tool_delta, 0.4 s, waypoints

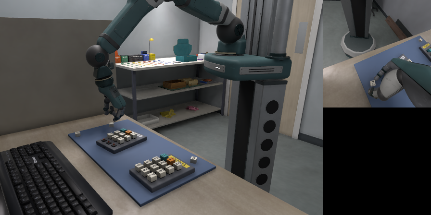R -195 311 880, -37 85 38, 79 50 -34, 14, tips 15 26 124, 16 67 126, 6 44 74. Camera 365, 0 30 95, 100 0 0

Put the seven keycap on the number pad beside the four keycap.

R500503504478470432499t500500500i500499500m500500500
